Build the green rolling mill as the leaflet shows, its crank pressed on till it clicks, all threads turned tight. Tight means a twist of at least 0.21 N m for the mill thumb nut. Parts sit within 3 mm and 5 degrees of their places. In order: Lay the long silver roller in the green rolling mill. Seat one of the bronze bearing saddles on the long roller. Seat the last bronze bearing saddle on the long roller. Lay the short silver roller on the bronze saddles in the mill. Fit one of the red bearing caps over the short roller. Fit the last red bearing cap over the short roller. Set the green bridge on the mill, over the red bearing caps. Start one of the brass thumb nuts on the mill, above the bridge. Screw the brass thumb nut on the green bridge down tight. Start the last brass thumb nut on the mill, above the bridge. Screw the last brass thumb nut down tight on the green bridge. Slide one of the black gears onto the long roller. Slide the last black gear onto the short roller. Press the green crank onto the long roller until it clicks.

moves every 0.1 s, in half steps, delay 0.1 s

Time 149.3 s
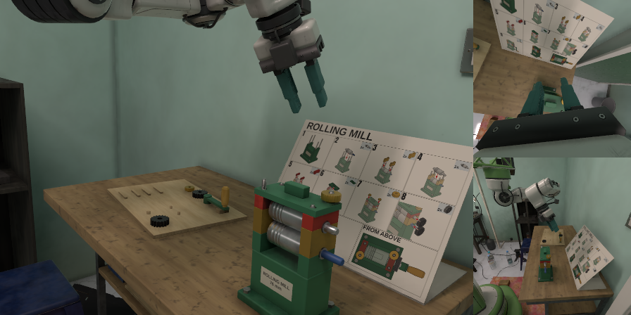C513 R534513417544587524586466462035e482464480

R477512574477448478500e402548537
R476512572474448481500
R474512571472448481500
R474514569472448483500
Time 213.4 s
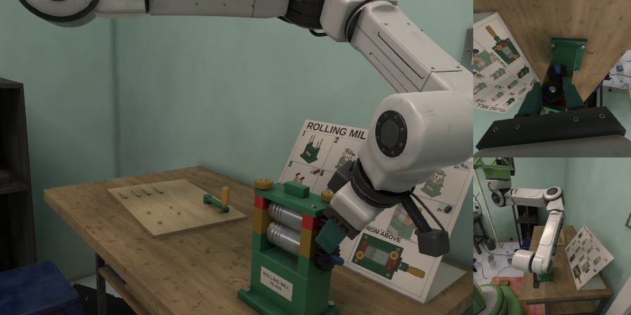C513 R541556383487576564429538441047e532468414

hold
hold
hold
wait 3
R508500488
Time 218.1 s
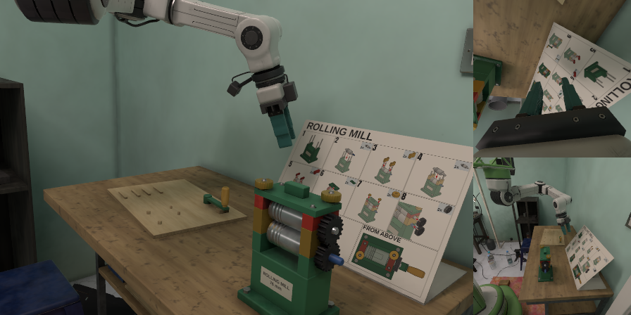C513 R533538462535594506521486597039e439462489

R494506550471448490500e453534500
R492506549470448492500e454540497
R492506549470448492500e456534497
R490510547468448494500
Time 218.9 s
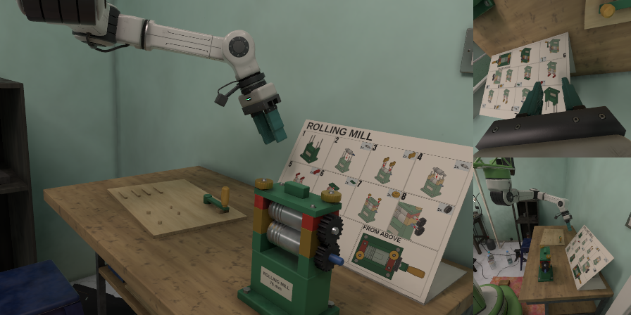C513 R528541483544590494449531580039e421477487

R477512544463452500500e476526491
R474514542462452502500
R472516541462452502500
R469516539460454504500
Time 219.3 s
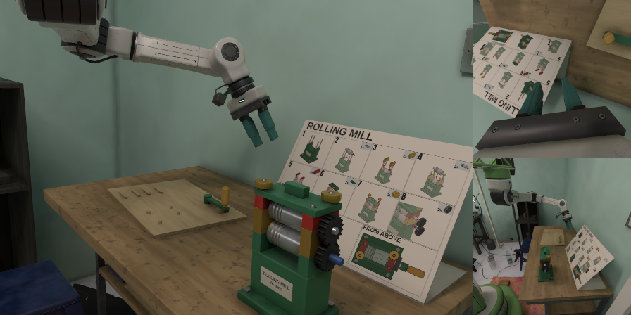C513 R523544492547587485425548546039e416484485

R467516538458456507500
R465518536459458509500e486522491
R460520535459458511500e486518491
R458524531457458511500e486518491
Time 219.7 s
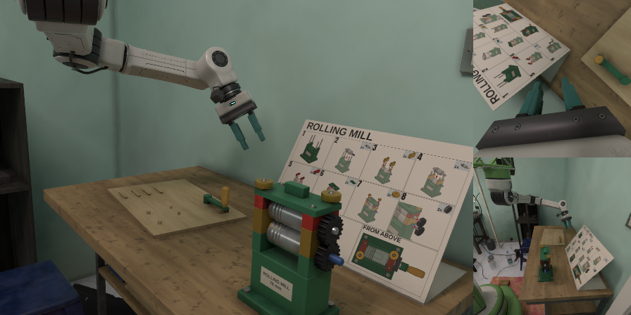C513 R516548500549584475414552505039e412490483

R455526530456458513500
R451528529456460515500
R452528526460464515500
R468520515475476509500
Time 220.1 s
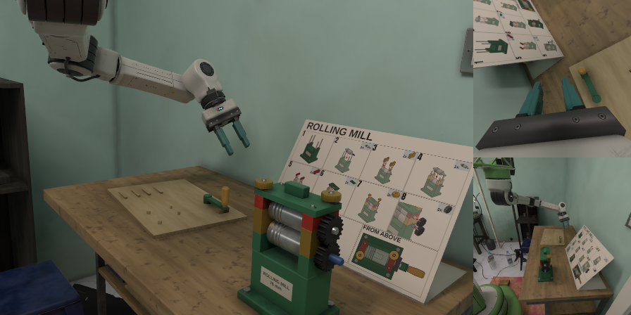C513 R506553507550579464415538464039e410494481

hold
hold
hold
R475518509481486508500
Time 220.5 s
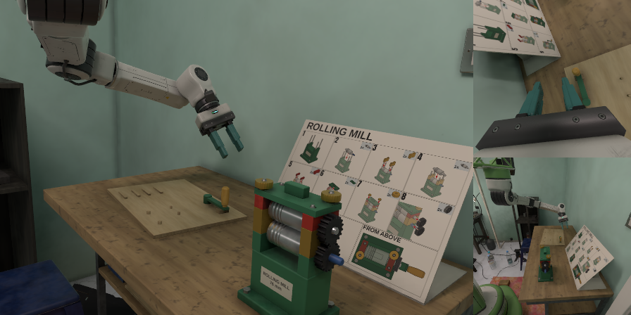C513 R503555508551577462417532455039e409496480

R451540521464470516500
R437562523457462519500e502530491
R439572521459464519500e511534492
R452582516472474514500e516542488
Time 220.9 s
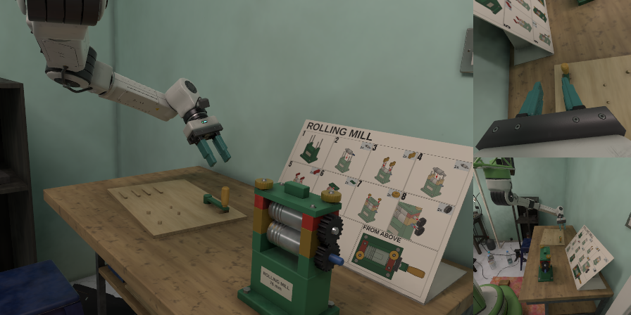C513 R493565512551572454426510433039e409500479

R468582511488486509500e520542490
R482568504e521534492
R492546502e515522495
R500522500
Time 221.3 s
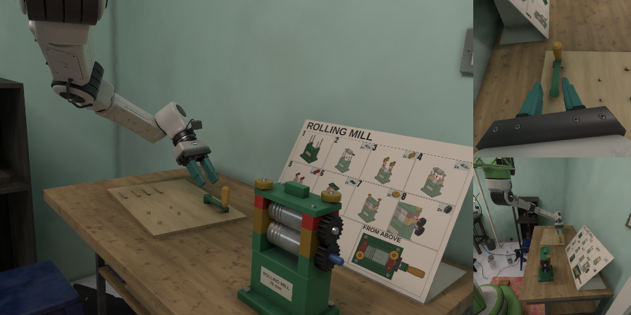C513 R487581514552571452432500426039e414510477

R500506500500500500500
hold
hold
hold
R500508502
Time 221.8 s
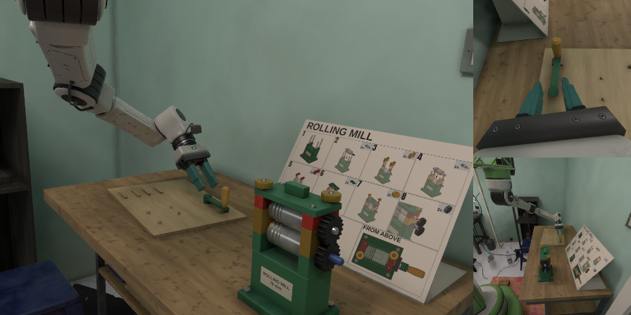C513 R487582514552571452432500426039e415510477

R500518502500502500500
R500528500
R500532498500502500461
R500530498
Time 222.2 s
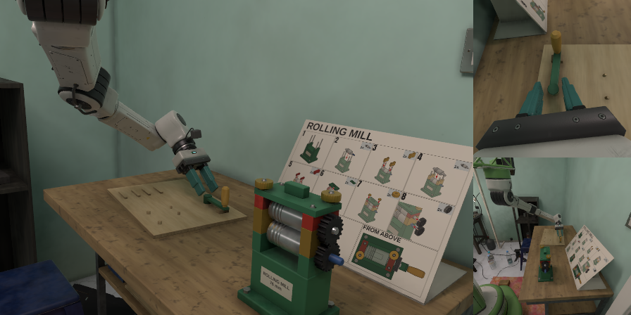C513 R487587514552570451432500427039e418513477

R500522500
hold
hold
hold
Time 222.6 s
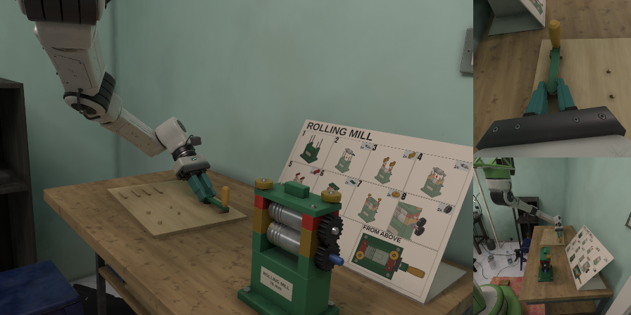C513 R487590514552570451431500427023e420515476

hold
hold
R500484500
R502466500
R506442499
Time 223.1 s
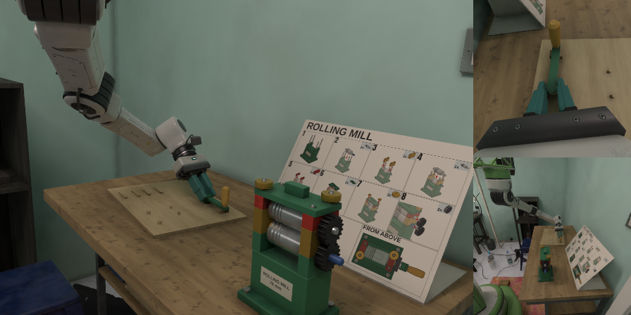C513 R487589514551571451431500427023e420514476

R511424496502502498500e465458509
R529410490511510494500e466448513
R547408482520520488500e474450512
R559418477531530481500e484458512
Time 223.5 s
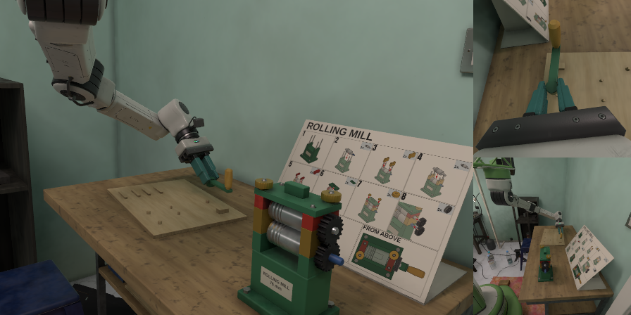C513 R490575513551572453430504429023e413506478

R561430477539536480500
R558444474541538479500
R557452472541538481500
R551458473541538481500
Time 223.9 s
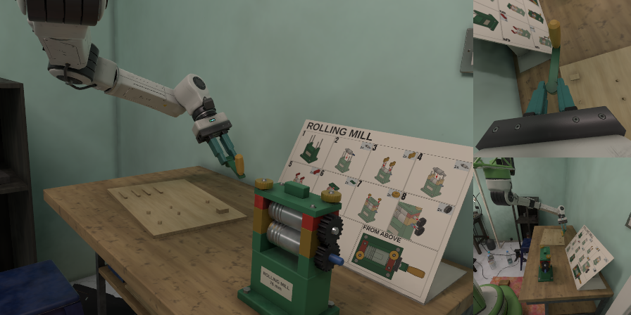C513 R503560508550577460417530453023e410498480

R549462471541540483500
R547466470542540485500e508472511
R544468468542540487500
R540470467541542489500
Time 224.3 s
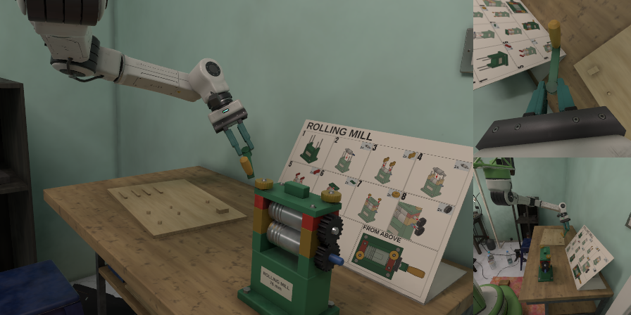C513 R513552502549582471413549491023e411493482

R538472465539542490500
R535474464539544492500
R531476463538544494500e517468511
R528476459538546496500e521464512
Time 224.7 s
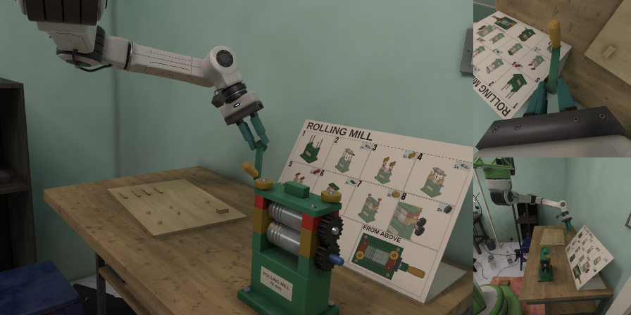C513 R521547495548586482421551533023e414488484

R528478457536546496500e523462512
R523478456536546498500e527462511
R521480455535548501500
R519480453533550501500
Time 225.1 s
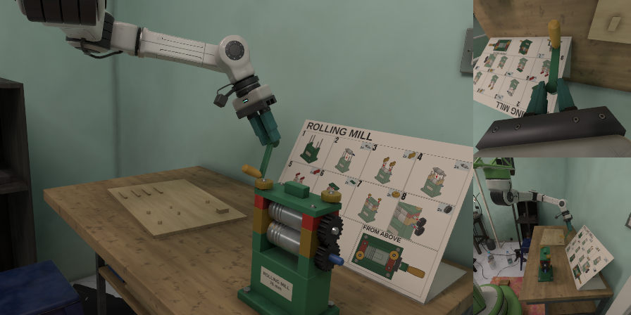C513 R528542485545589492442536573023e420478487

R519482453533550501500
R515482454533550503500e537456509
R512484450532550506500
R510484451530552508500
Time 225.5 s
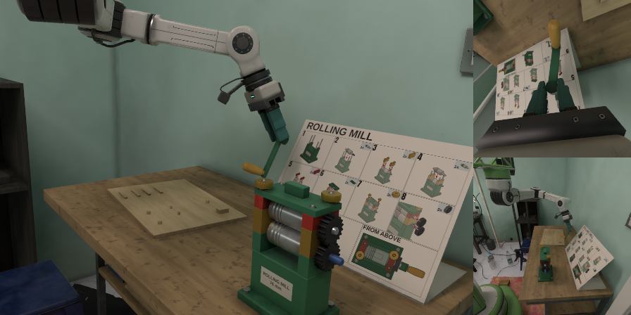C513 R531539477542591497469517594023e426473488

R510486451528552508500
R508486449528552508500e545458501
R505486448528552508500e549456498
R504486450529552510500e549460498
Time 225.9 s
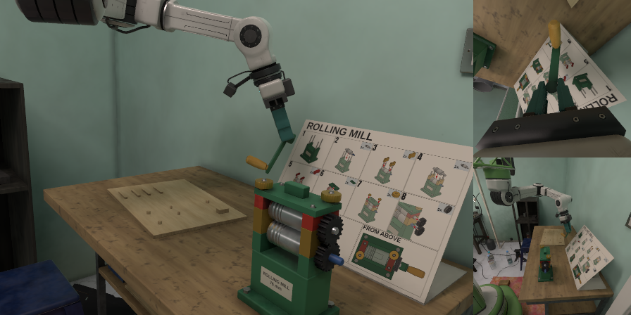C513 R533536465536593503512492599023e437462489

R504486450527552511500e552460495
R503488448527552511500e554458493
R501488447525552513500e555462490
R501488447523554513500e555464488
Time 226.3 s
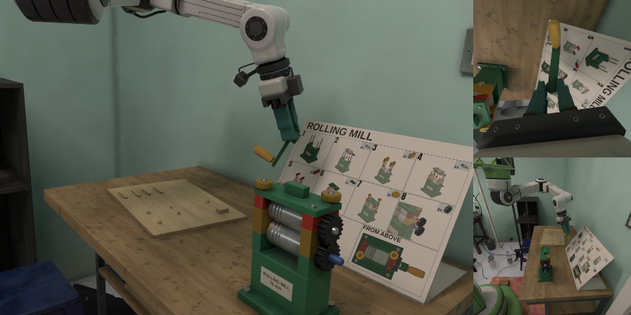C513 R534533454531595509549476584023e448454488

R501488447523554513500e556464486
R499490445522554516500e560466483
R498490443520554516500e559470481
R498490443518556517500e559476479
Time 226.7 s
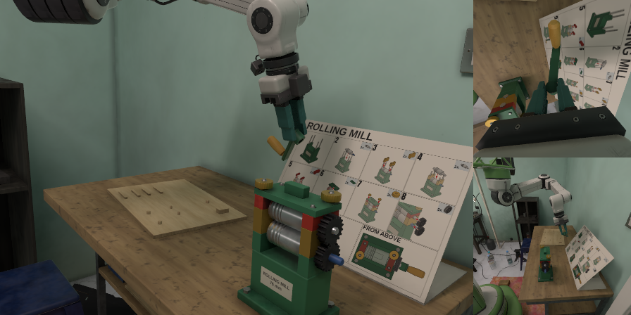C513 R534531444526596513576471558023e457449485

R498490441516556517500e561478477
R497490439514556518500e562480473
R497490437512556520500e562484473
R499492435510556520500e562488473
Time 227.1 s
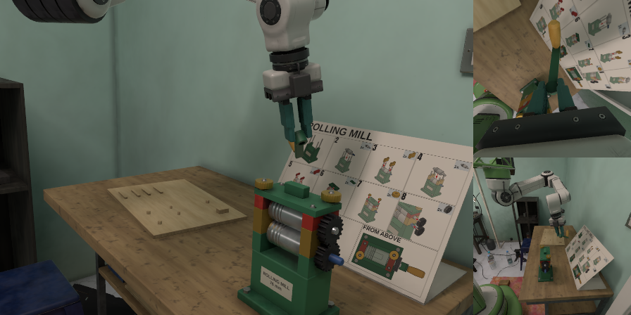C513 R534529430519597515597479514023e473443479

R500492433508556519500e563492468
R498492431506556519500e562496466
R499490429506556519500e564500464
R502492424504556518500e567504459
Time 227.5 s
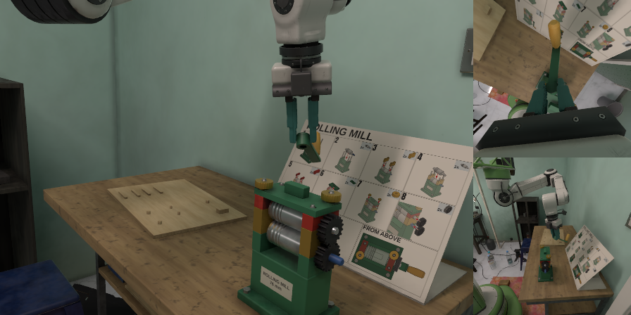C513 R533528418512598514597492477023e483442474

R505492419502556518500e570508455
R508492412502558518500e575512447
R515492407502558518500e580512434
R526496400503554516500e585514421
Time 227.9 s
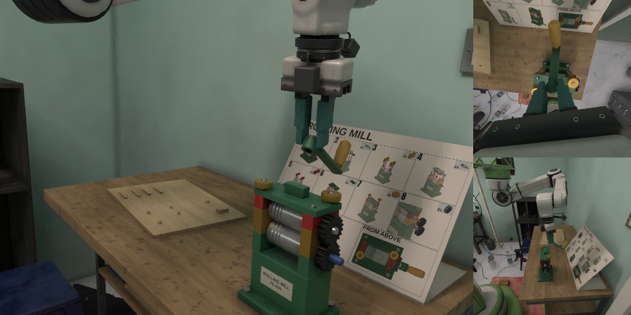C513 R535527398502599513576506435023e503445461

R535498403505550515500e585516409
R536504417512550518500e579518402
R531510434517550521500e569518402
R522518448519550523500e558522406
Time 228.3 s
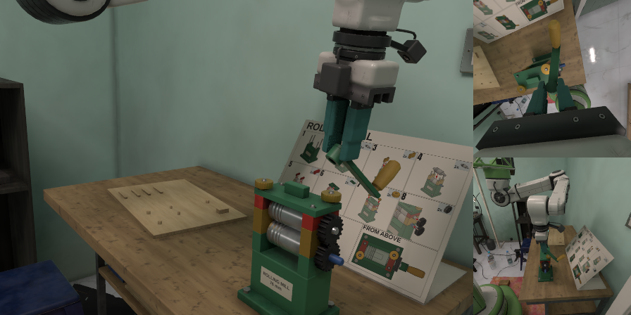C513 R542527380494598519545520413023e519449441

R516522458518550525500e548526410
R511528467516550527500e540530418
R508530472516550529500e533536426
R506534478515548532500e528538429
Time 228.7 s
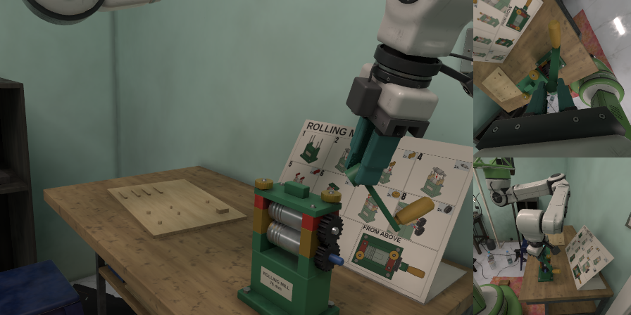C513 R545532372486593533511535407023e527453427

R503534483513544532500e522534432
R500522490508528521500
hold
hold
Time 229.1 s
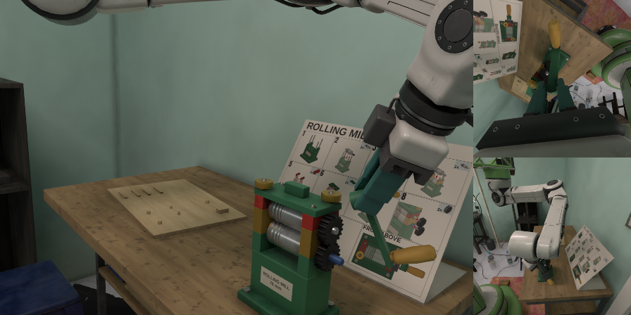C513 R545538368479586547475542412023e532460414

hold
R499518496503518516500
R497538495509536533500
R495550495511544541500
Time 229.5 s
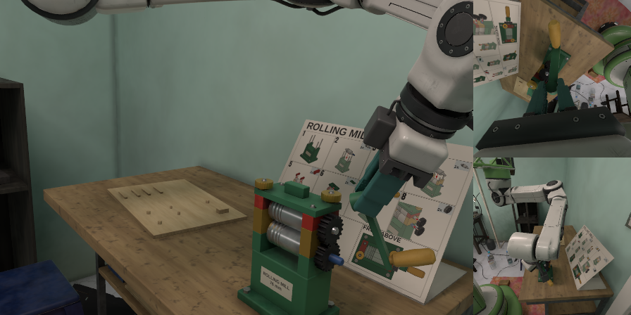C513 R545539368478585548469541414023e532462413

R494550499509542541500
R489554506506536540500e505548454
R488556509505530534500e502544461
R490548510505520522500
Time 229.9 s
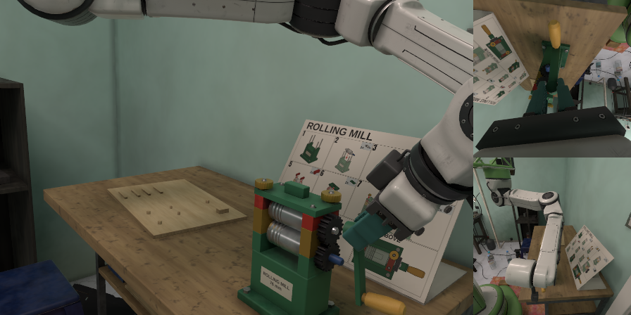C513 R543552368469572563432529433023e534476400

R491536508502510510500
R495518505
hold
hold
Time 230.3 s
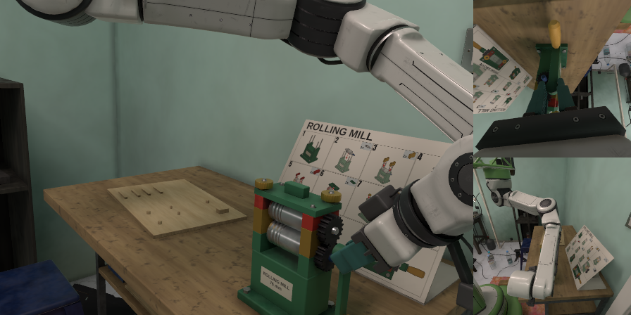C513 R542559370469569566425525438023e534479399

hold
hold
R500500500500500502500
hold
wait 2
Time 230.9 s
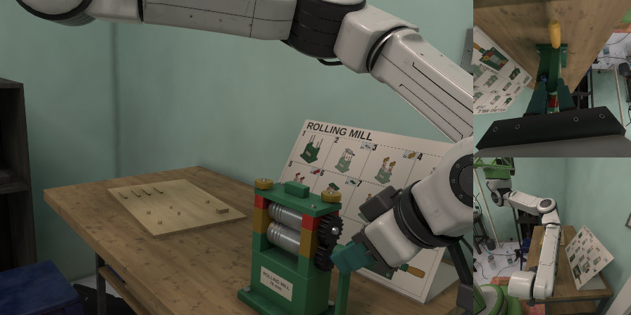C513 R542559370468568566425524438023e533480399

R505504503
R512514510
R518524517498498500500
R521526520
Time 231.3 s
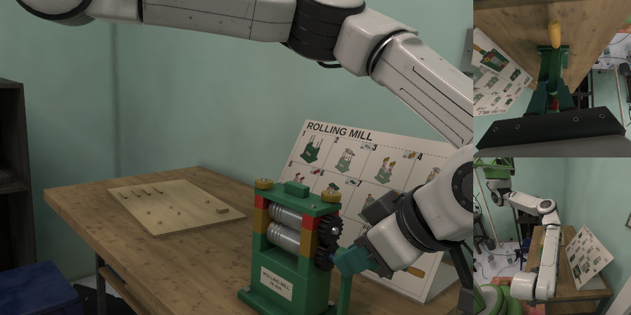C513 R544562372468569565426524438023e533481399

R516524519498500502500
R512518516
R505510513
R498502509
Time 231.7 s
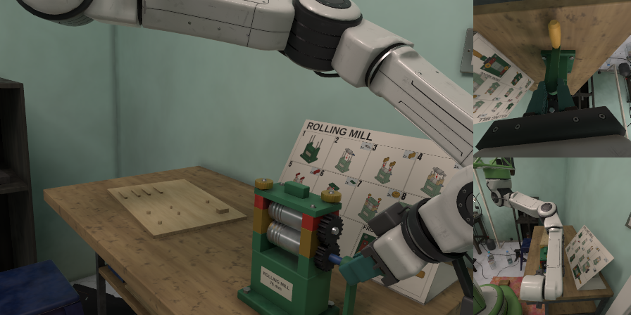C513 R547566375467569565425523438023e533484400

R495500505
R495498505
R495498505
R495498505e499492506
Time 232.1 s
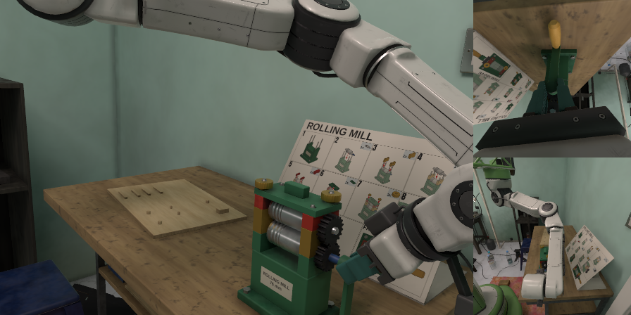C513 R546566376467569565425523438023e533484402

Re500494502
hold
hold
hold
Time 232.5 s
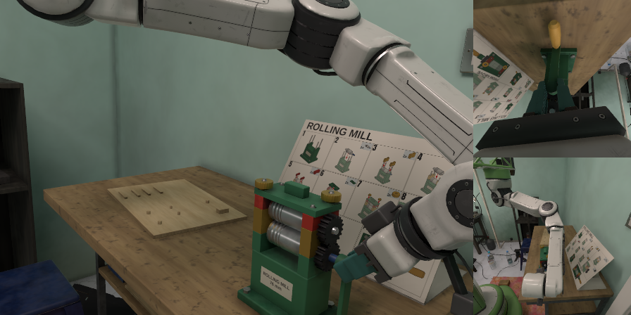C513 R545566377467569565425523438023e533483402

R495498507
R489498515
R487498515
R490500512
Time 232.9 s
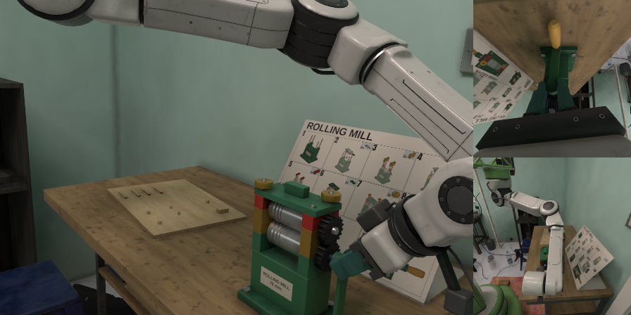C513 R544566379467569565425523437023e533483405

R492500510
R492500512
R492500512
hold
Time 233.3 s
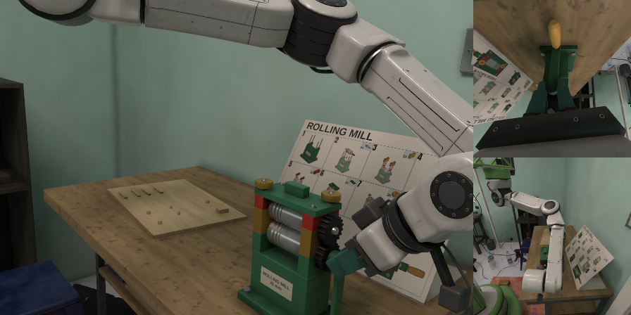C513 R543566379468570564425523437023e533482406

hold
R497500505
R500500500
R502500500
R502500500
R504500499
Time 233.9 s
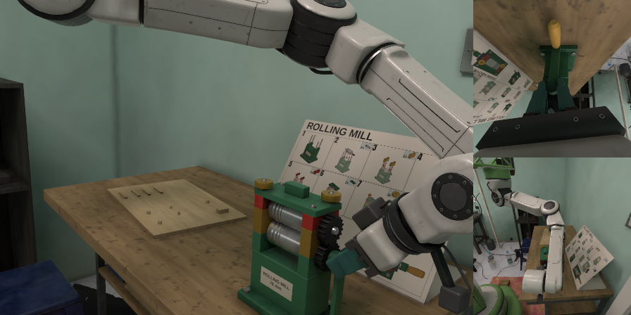C513 R543566379467569564425523437023e533483406

R504500497
hold
hold
R502500500500502500510
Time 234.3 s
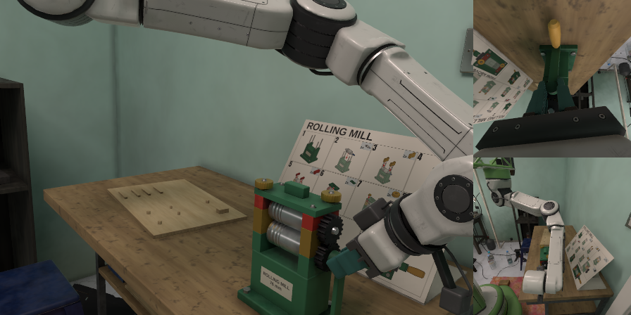C513 R543566379466569565426523437023e533483405

R500500502500502500508
hold
hold
hold
hold
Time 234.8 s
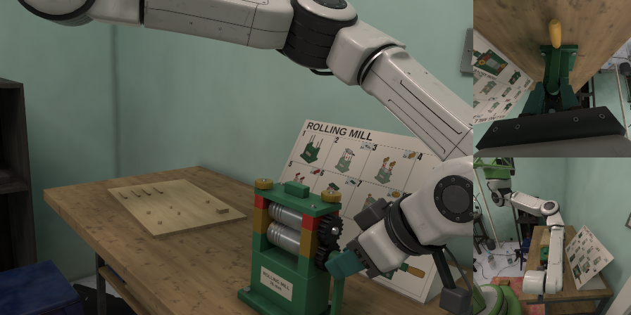C513 R544566379467569565425523438031e533483405

hold
hold
R508500488
R518500478e501496473
R524496470
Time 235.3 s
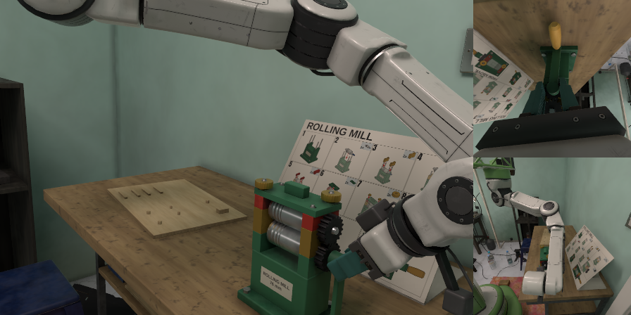C513 R545566378467569565425523438031e533483405

R526488468498500498500
R522470469493500497500
R517448472489500494540
R501428475477500488540e502438547
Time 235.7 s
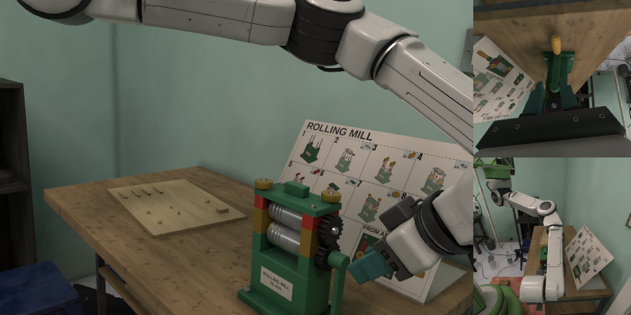C513 R550561372468571563425522437031e533482398

R486416481466500483540
R466414493461498480540
R450422504461498480540e474428618
R444432514466500483540
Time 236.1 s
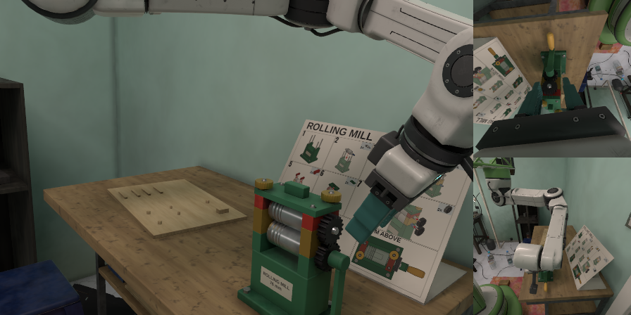C513 R545545368478587543428516432046e532468413

R448440515473500487535
R466454511484500493500
R481466506
R493482504
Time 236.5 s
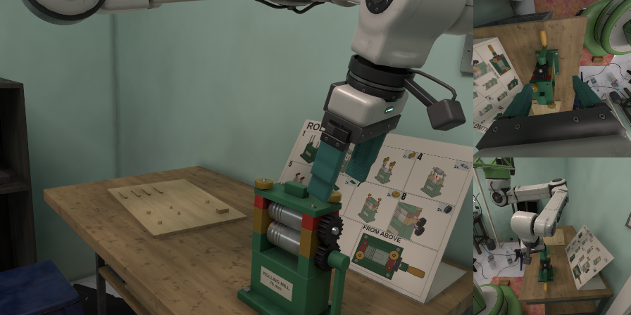C513 R536533371486595528429510431086e526457432

R498492502
hold
hold
hold
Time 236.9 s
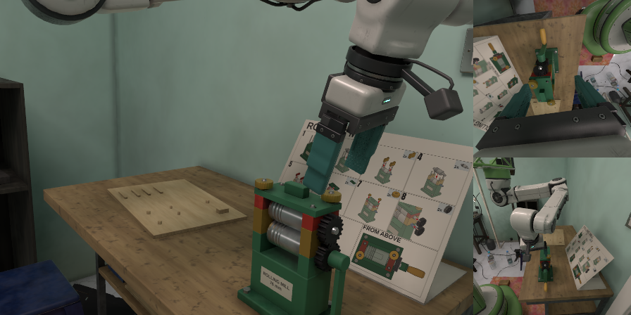C513 R536532371486595529429510431086e525457433

hold
hold
hold
hold
